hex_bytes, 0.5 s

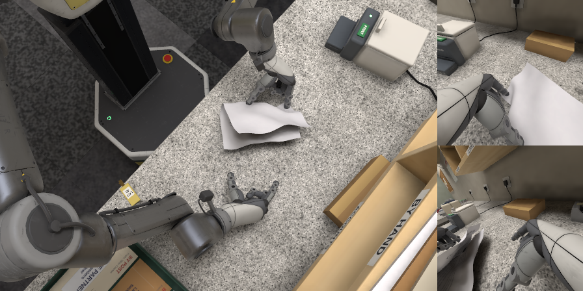R 82 903 121, 15 65 75, 97 4 -23, 68, tips 9 -6 134, 16 109 135, 7 48 80, -11 43 71. L 131 920 333, -24 83 -50, -95 -30 -4, 63, tips 10 3 135, 16 -106 136, 7 -47 75, -11 -45 67. Camera 953, -1 97 23, 100 1 0

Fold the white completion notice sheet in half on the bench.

8008008008008008005778008008008008008008008008008008008008298177BC8008008006647FB7FF80180E8027FF80080181F80080A821
